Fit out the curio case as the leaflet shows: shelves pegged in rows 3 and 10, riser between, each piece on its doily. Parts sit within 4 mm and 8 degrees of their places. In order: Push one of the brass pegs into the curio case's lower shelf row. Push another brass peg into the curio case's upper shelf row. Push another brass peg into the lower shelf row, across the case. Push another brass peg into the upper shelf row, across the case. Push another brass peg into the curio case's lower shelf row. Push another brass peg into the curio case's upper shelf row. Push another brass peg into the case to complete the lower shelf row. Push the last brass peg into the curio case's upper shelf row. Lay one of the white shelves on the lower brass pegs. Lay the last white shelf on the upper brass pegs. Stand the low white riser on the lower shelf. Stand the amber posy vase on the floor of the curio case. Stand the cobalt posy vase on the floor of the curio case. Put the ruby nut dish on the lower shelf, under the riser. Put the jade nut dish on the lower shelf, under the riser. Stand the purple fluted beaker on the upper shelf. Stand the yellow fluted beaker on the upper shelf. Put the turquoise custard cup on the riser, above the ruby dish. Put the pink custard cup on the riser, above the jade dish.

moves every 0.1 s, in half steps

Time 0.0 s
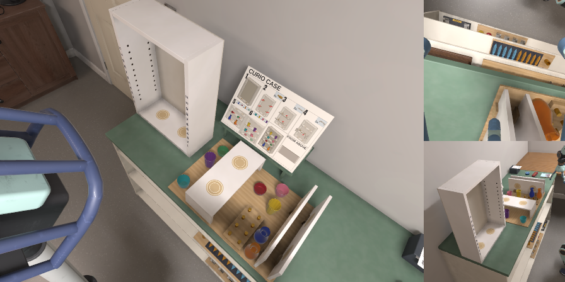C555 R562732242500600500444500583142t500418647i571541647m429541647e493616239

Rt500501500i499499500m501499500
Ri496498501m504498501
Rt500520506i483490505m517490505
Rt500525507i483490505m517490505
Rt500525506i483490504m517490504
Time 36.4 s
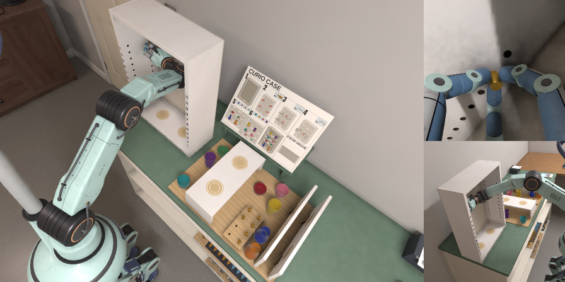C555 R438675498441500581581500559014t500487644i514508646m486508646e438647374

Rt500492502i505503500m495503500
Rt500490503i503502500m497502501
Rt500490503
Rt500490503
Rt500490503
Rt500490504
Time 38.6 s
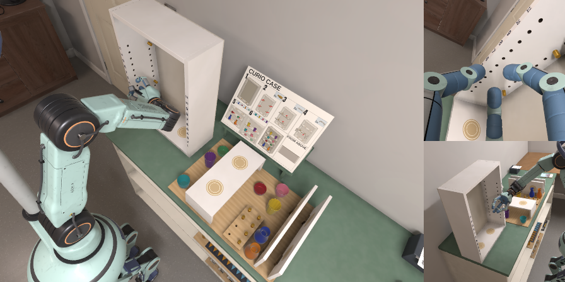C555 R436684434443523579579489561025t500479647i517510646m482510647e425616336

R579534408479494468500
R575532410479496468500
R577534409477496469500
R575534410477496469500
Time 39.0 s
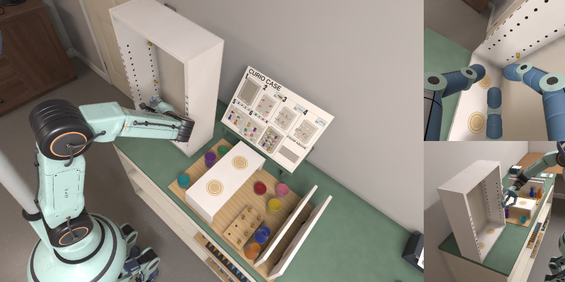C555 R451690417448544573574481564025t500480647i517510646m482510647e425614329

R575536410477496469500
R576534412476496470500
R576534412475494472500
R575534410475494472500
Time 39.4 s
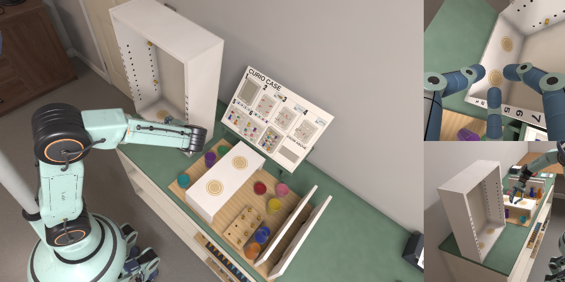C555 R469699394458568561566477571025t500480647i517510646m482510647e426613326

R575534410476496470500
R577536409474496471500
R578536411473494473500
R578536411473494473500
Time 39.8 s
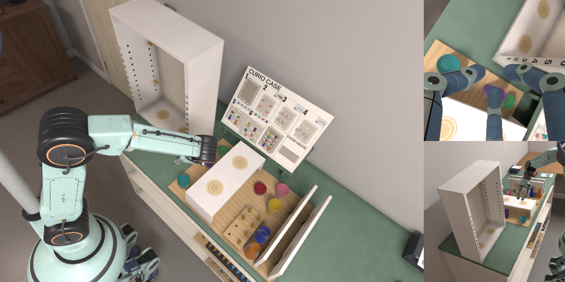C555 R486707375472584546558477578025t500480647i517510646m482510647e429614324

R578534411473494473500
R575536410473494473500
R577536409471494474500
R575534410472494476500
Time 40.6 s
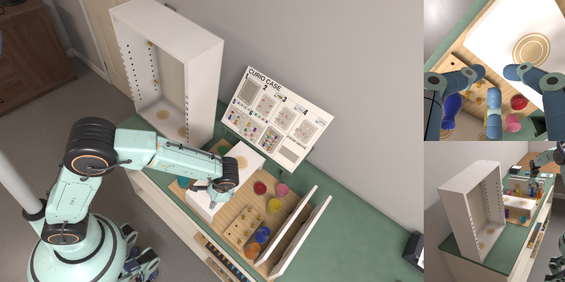C555 R517722337498599511544491589025t500480647i517510646m483510647e442619322

R577538409468492481500
R576536412470492481500
R575538413470492481500
R563546425474492484500
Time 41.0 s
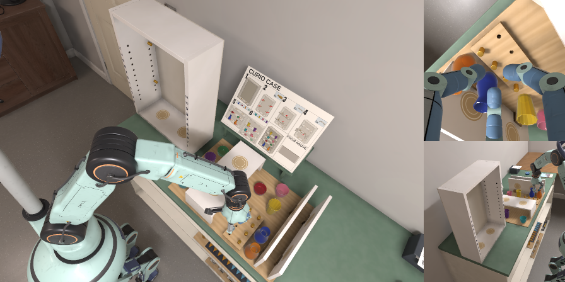C555 R535732315512598487537507592025t500480647i517510646m483510647e452624320

R552554440478494487500
R535564462485496492500
R520574481
R508570494496500497500
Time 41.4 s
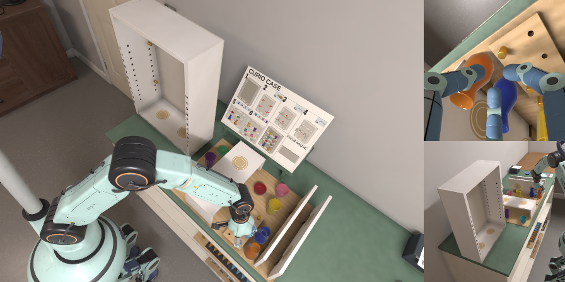C555 R542746308517596480535513593025t500480647i517510646m483510647e461632320

R504558498498500496500
R500536500
R500514500
hold
R500500500
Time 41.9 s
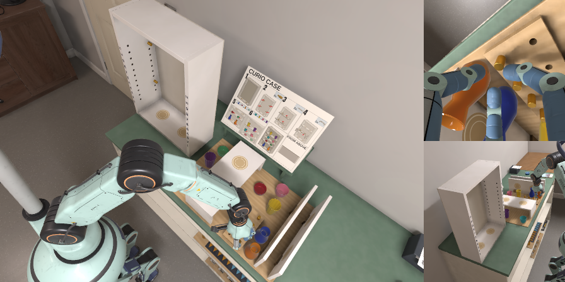C555 R542753308518596479536513593025t500480647i517510646m483510647e465635320

hold
R500510500
R503522501
R504530500498500501500
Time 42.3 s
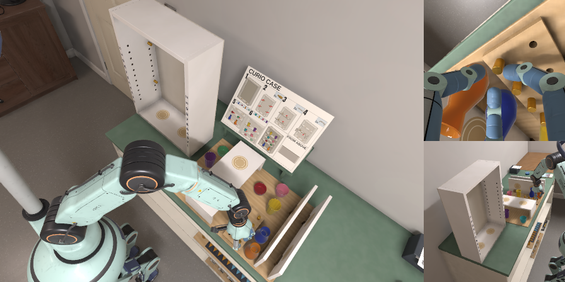C555 R542756308518596479535514592025t500480647i517510646m483510647e466636320

R503530501
R500524500
R499520498
R500512500
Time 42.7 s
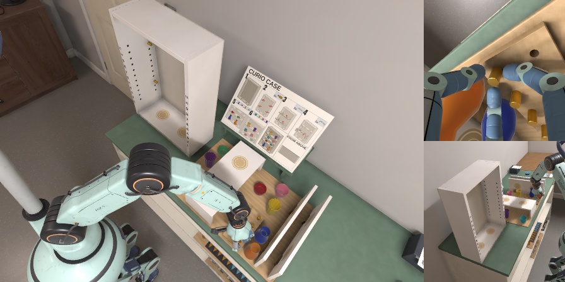C555 R542761308518596478535514592025t500480647i517510646m483510647e469639321

hold
R500500500
hold
Rt500504500i498499500m503498500
Rt500505500i496498500m505497500
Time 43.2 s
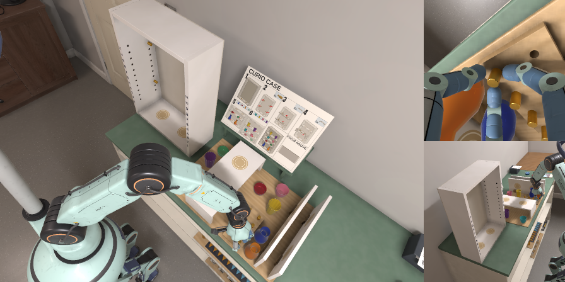C555 R542761308518596478535514592023t500481647i517510646m483510647e469640321

Rt500505500
Rt500505500i496498500m505497500
Rt500505500i496498500m505497500
Rt500505500i496498500m505497500
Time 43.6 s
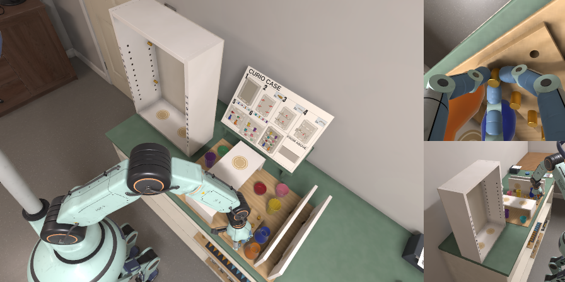C555 R542761308518596478535514592012t500487647i513507647m488507648e469640321

Rt500504498i496498498m505497497
Rt500513492i484491489m517490488
Rt500522486i474485480m527484478
Rt500525483i470483475m531482473
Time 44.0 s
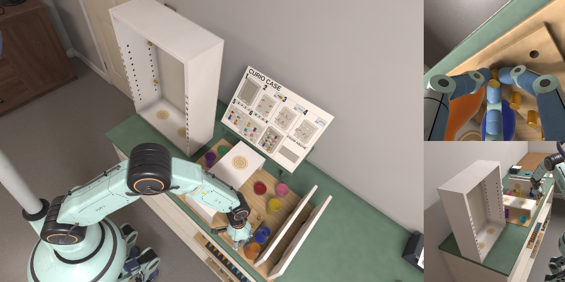C555 R542761308518596478535514592008t500488646i511507646m490506646e469640321

Ri471483476m530483474
hold
Rt500523485
Rm529482475
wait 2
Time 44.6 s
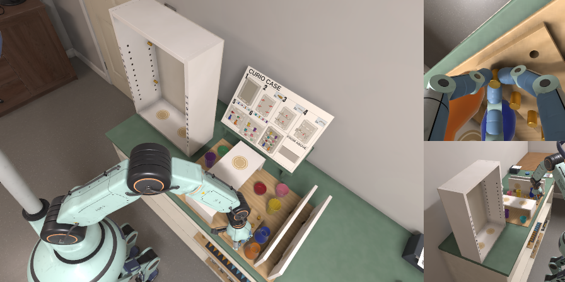C555 R542761308518596479535514592007t500489645i511507645m490506646e469640321

hold
R500494500
R500484500
R500470500
R500454500
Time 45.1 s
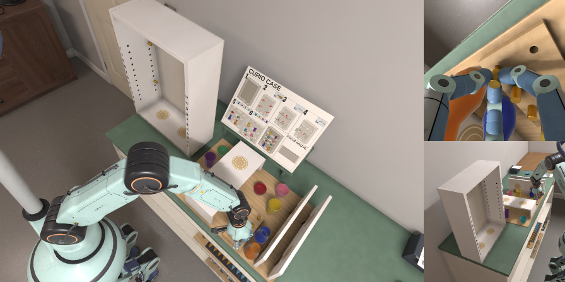C555 R542757308518596479535514592007t500489645i511507645m490506646e467638321

R500438500
R497424499501498502500
R484424504496494506500
R465436511492488511500
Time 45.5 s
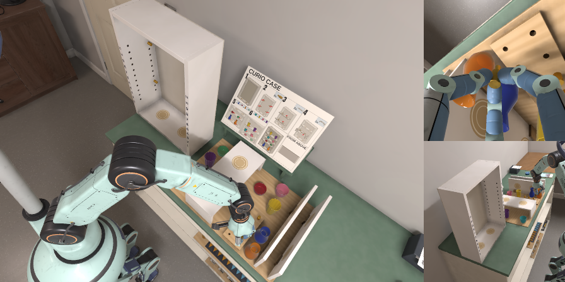C555 R541742308517596478533515593007t500489645i511507645m490506646e460631320

R444456522486480516500
R423476530480472523500
R410488539476466528500
R405496544474464529500
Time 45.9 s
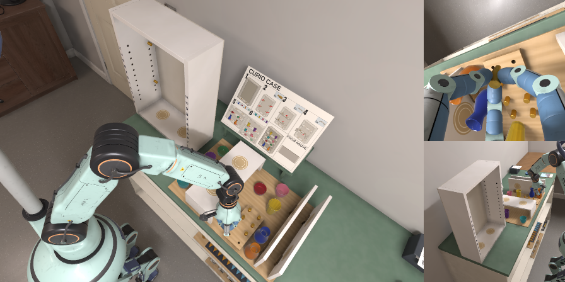C555 R525735314508594467510532594007t500489645i511507645m490506646e451625325

R406500548471462526500
R409500555470462524500
R411500563467462523500
R413500567465462520500
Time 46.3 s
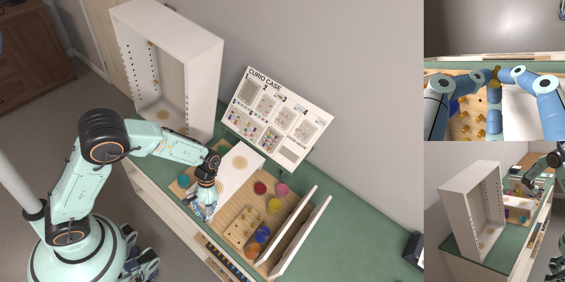C555 R505735325504585448477551583007t500489645i511507645m490506646e443622333

R416500572465460515500
R422500576465462511500
R427500582464462509500
R433502588463462507500
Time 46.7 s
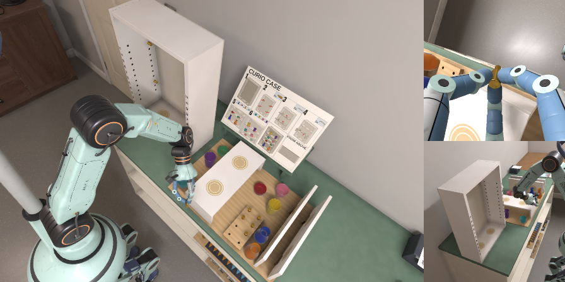C555 R488734341516569429451568555007t500489645i511507645m490506646e437624345

R435502593463462503500
R437500597465462498500
R441500604466460495500
R449502607467460492500
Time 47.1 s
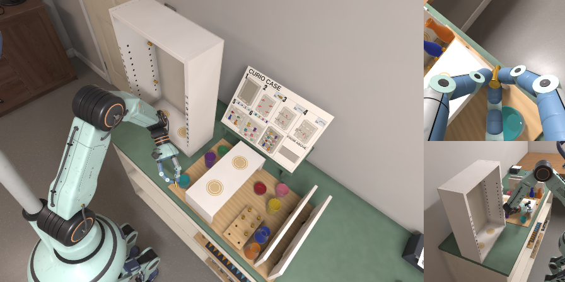C555 R474733363540548422441578518007t500489645i511507645m490506646e430633364

R454502609467460488500
R459502613469460484500
R462500616473462482500
R470500616477462480500
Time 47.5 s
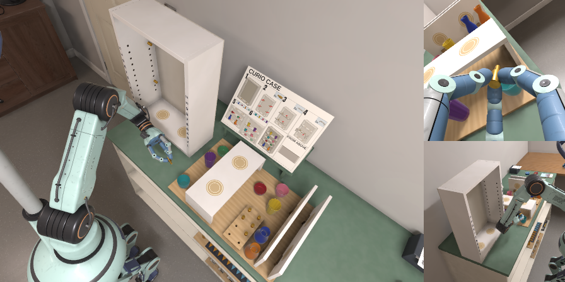C555 R466732388566524429450585482007t500489645i511507645m490506646e419647381

R479502614478464480500
R487502612481466480500
R504502606486472482500
R525500593491478487500
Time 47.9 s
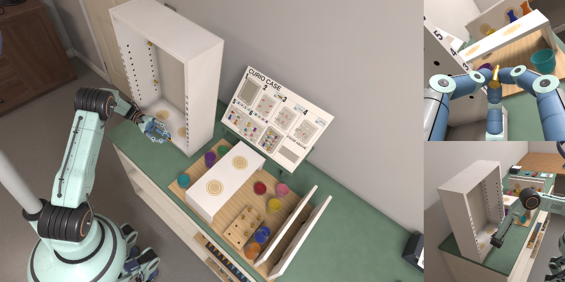C555 R462732410582507444467587462007t500489645i511507645m490506646e411662391

R547500579494486492500
R565500570
R574502566499496498500
R578500561
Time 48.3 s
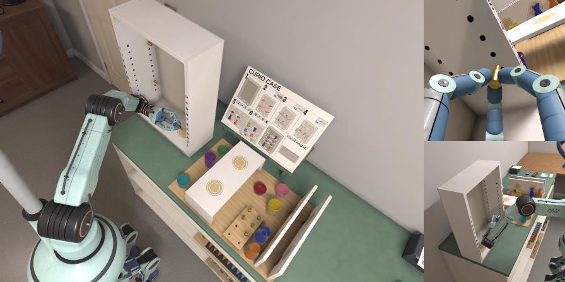C555 R474732430587500450475587457007t500489645i511507645m490506646e415674396

R576500558
R574500552
R570500541
R563500531
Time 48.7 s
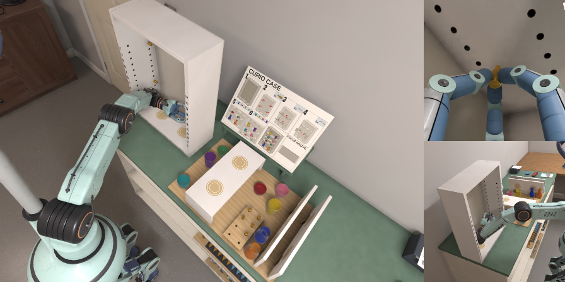C555 R489732441587500450475587457007t500489645i511507645m490506646e421689398

R555500519
R542500512
R528500506
hold
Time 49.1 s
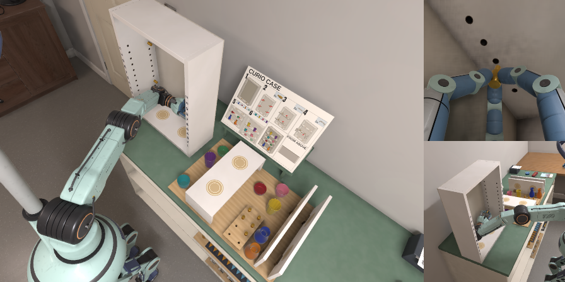C555 R497732445587500451475587456007t500489645i511507645m490506646e424697398

hold
hold
R502498499
R504496495
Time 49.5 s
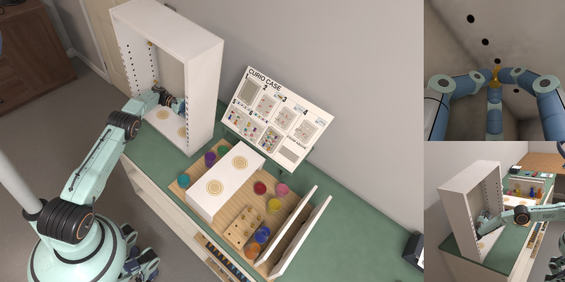C555 R498732445587500451476587456007t500489645i511507645m490506646e425696398

R508494494
R508494494
R506496495
R506500495
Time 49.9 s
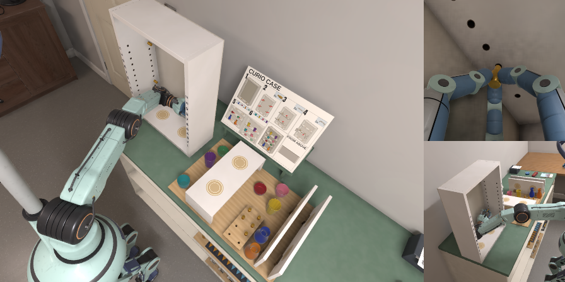C555 R499730443587500451476587456007t500489645i511507645m490506646e426694397

R509502495t500522486i471482475m530482474
R510504497
R509502495
R509500491
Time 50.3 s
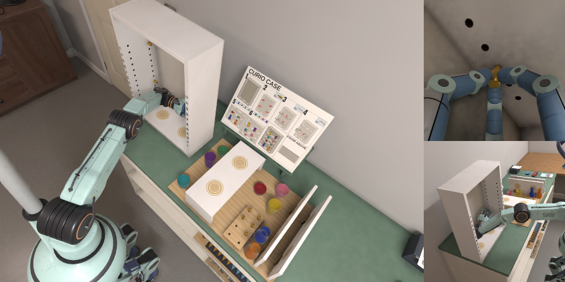C555 R501731442587500451476587456007t500489646i511506645m490506646e427694397

R509498491
R507500492
R507500492
R507498492
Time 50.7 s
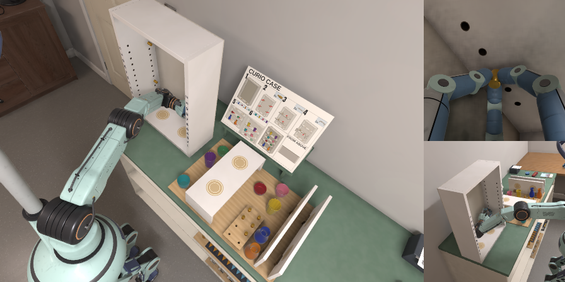C555 R503731441587500451476587456007t500489646i511506645m490506646e428691396

R507500492
hold
hold
R501500497i472483477
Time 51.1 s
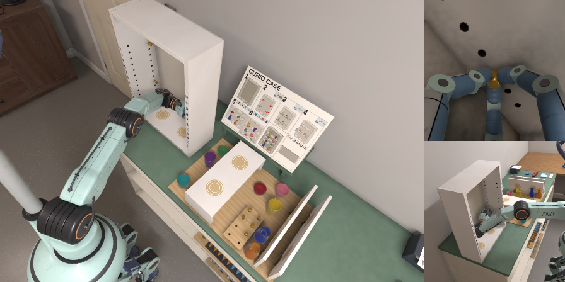C555 R503731440588500452476587456007t500489646i510506645m490505646e428691396

hold
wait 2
Ri473484478m529483476
Rt500511494i486492491m515491490
R504498495t500499500i500500501m500500501
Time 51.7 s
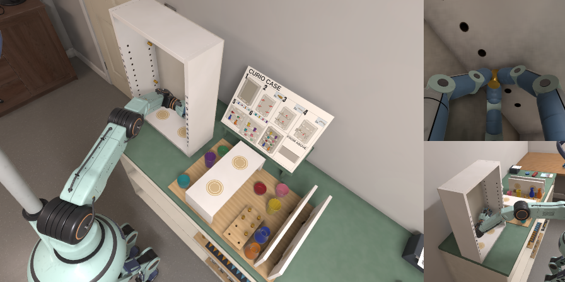C555 R503731440587500452476587456008t500488646i511506645m490505646e428691396

R506498495t500498500i502501500m498501500
Rt500496500i504502500m497502500
Rt500495500i505503500m495503499
Rt500495500i508504501m495504499
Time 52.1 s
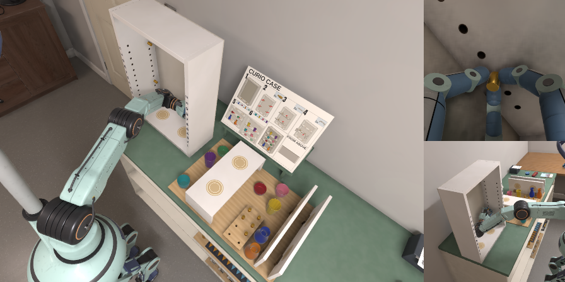C555 R504731440587500451476587456015t500484646i512507644m486507646e428691396

Ri509504503m496503500
Ri510505503m499501500
Ri510505504m500500501
Ri510505504
Ri510505504
Rt500500501i510505505
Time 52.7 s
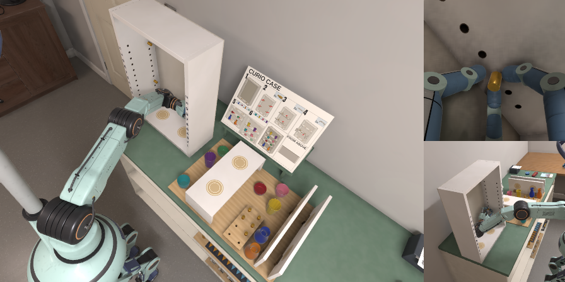C555 R503731440587500451476587456023t500480646i516509644m482510647e428691396

R494502501i511506505
R479502508
R459500507
R438500502i498499500
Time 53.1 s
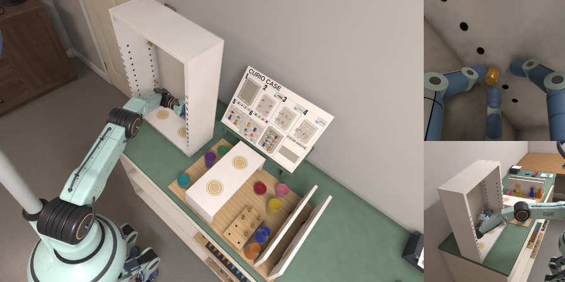C555 R499731441587500451476587456030t500480647i526514649m483510647e426691397

R421500486i493496498
R411500462i492496498
R409500441i495497498
R408500426
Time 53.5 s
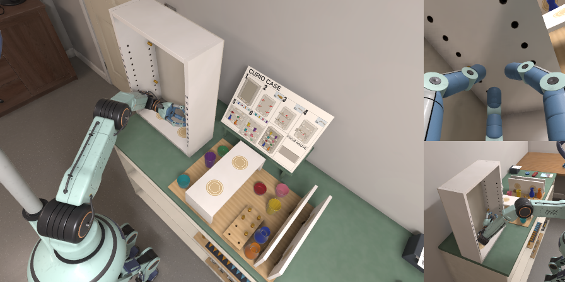C555 R481731434588500452477587456025t500480647i519511647m483510647e418677396

R413500417501506502500
R422500412503508505500i499500500
R440500405506514508500
R461498397511522512500
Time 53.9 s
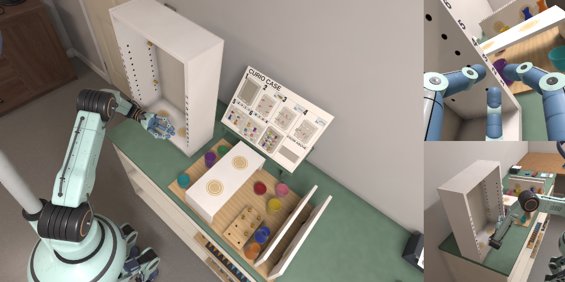C555 R464731414586503449472587459024t500480647i518510647m483510647e411662391

R482498390515528517500
R497500385519534520500
R509500381522538520500
R519500383526538520500
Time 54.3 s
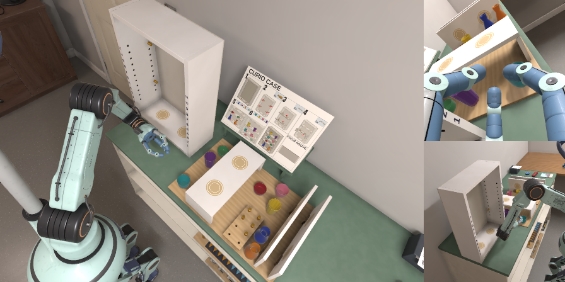C555 R462731389571521433454586478024t500480647i517510647m483510647e416646381

R529500384530540519500
R536498385531542518500
R542498393535540516500
R550498400538540512500
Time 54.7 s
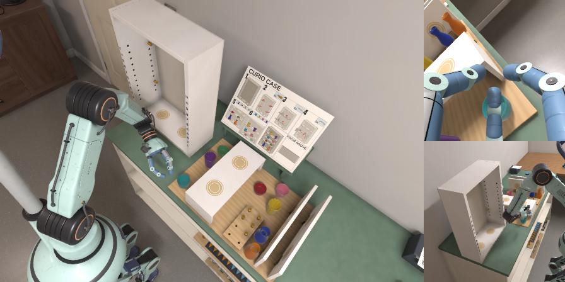C555 R469732364546546424442580513024t500480647i517510647m483510647e426631364

R559498409538540508500
R567498416538540505500
R575498423538540501500
R582500431538538496500
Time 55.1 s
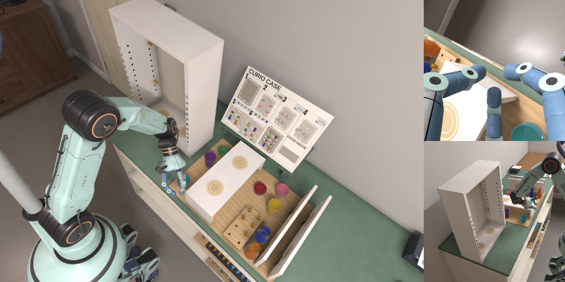C555 R482732345521569431449568552024t500480647i517510647m483510647e433623346

R590500443539536493500
R595498454537536490500
R601498460536536486500
R605500469537534484500
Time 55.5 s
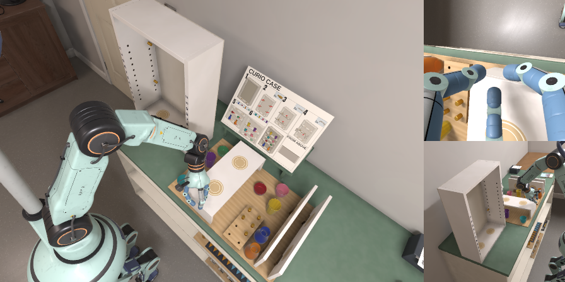C555 R503733335508586449472551581024t500480647i517510647m483510647e440622335

R612500477535534480500
R616500486532534479500
R615502493531532477500
R616504499528530477500
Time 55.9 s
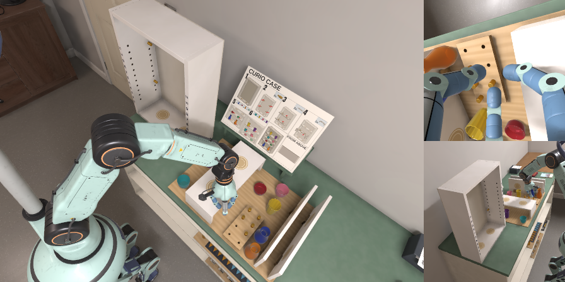C555 R528733332511595470502530595024t500480647i517510647m483510647e451626330

R603516504524526477500
R582530507518520482500
R556548508512514487500
R527566504507506492500
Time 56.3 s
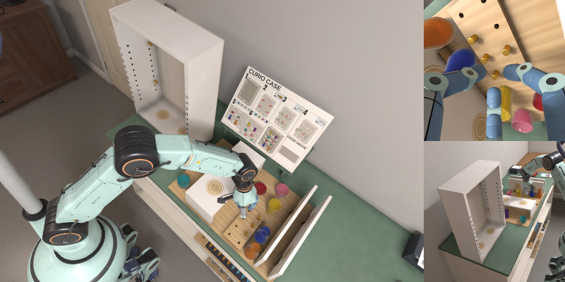C555 R547739332519596480521516597024t500480647i517510647m483510647e462635329

R509570504
R500560504501500497500
R499540503
R498518501500500500500
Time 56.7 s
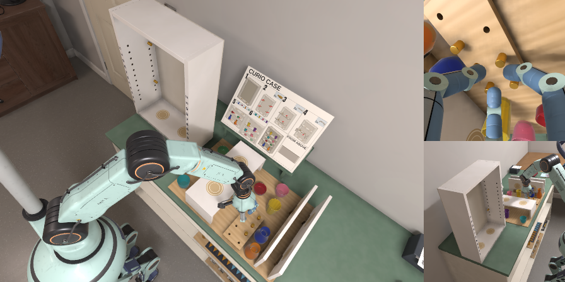C555 R548752333521596482522514597024t500480647i517510647m483510647e467640330

R498504501
hold
hold
R500508500
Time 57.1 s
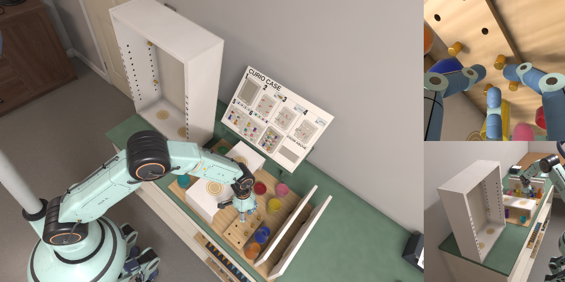C555 R548753333520596482522514597024t500480647i517510647m483510647e467640330

R502520499
R502530499
R501532502
R501528502
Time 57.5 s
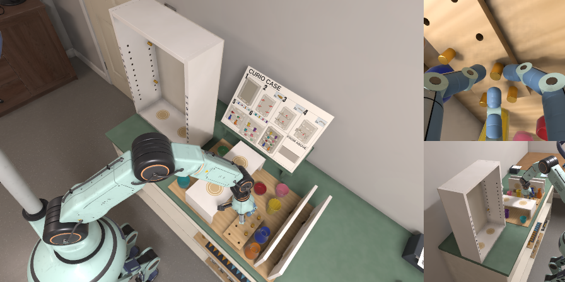C555 R548759333520596482522514597024t500480647i517510647m483510647e469643331

R500522500
R500514500
hold
hold
Rt500502500i499500500m502499500
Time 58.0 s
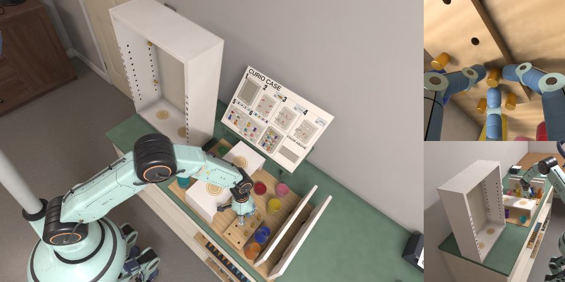C555 R548761333520596482522514597023t500481647i517510646m483510647e470644331

Rt500506500i496498500m505497500
hold
Rt500506500i496497500m505497500
Rt500506500i496497500m505497500
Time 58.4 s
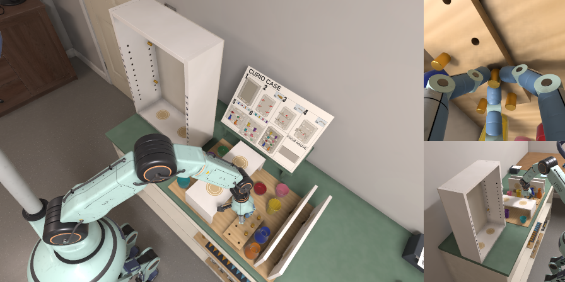C555 R548761333520596482522514597012t500487647i513508647m488507647e470644331

Rt500501499i496497500m505497499
Rt500507496i492496496m509495495
Rt500517490i480489486m520489486
Rt500526484i471483476m529484476
